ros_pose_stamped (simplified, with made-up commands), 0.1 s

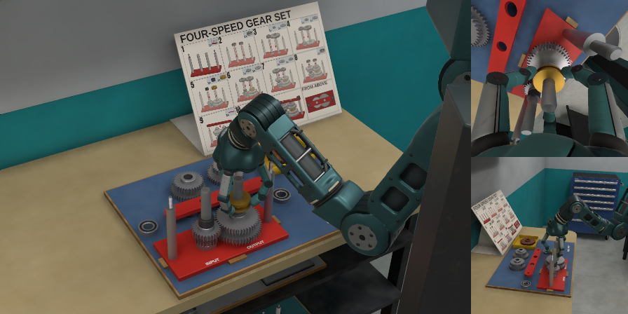R 322 334 112, 0 -1 -100, -85 -53 1, 46, tips 0 -32 152, 27 15 152, -27 16 151. Base. Camera -778 336 989, 82 0 -58, 2 -100 2
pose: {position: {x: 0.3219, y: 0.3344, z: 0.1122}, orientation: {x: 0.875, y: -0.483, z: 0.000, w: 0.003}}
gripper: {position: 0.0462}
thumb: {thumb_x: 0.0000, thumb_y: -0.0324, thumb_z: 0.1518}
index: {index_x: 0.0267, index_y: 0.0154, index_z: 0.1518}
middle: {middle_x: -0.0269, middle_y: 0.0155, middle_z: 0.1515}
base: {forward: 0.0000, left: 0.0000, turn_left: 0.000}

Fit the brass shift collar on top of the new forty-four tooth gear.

pose: {position: {x: 0.3213, y: 0.3339, z: 0.0931}, orientation: {x: 0.875, y: -0.483, z: 0.001, w: 0.001}}
gripper: {position: 0.0312}
thumb: {thumb_x: 0.0000, thumb_y: -0.0204, thumb_z: 0.1478}
index: {index_x: 0.0137, index_y: 0.0054, index_z: 0.1458}
middle: {middle_x: -0.0139, middle_y: 0.0065, middle_z: 0.1465}
base: {forward: 0.0001, left: 0.0000, turn_left: 0.000}
